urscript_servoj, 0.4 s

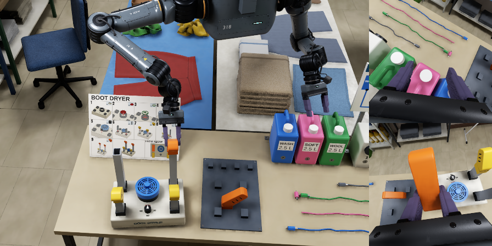R joints 78 86 -100 130 -41 -42 -54, 449 -389 1189, 62 -10 -78, -17 -99 -1, 37. L joints -21 21 0 139 -37 -77 -123, 391 251 1156, 62 6 -79, 8 -100 0, 70. Torso joints 679. Base. Camera 1558 -623 2383, -70 18 -69, 24 97 0
servoj([1.3593, 1.4981, -1.7532, 2.2625, -0.7109, -0.7334, -0.9480]) # right
rq_move(155) # right
servoj([-0.3709, 0.3639, 0.0084, 2.4311, -0.6416, -1.3399, -2.1399]) # left
rq_move(64) # left
set_torso([0.679])
set_base([0.000, 0.000, 0.0000])

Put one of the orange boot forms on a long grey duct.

servoj([1.3359, 1.4918, -1.7657, 2.2493, -0.6633, -0.7427, -0.9777]) # right
rq_move(254) # right
set_base([0.000, 0.000, 0.0003])
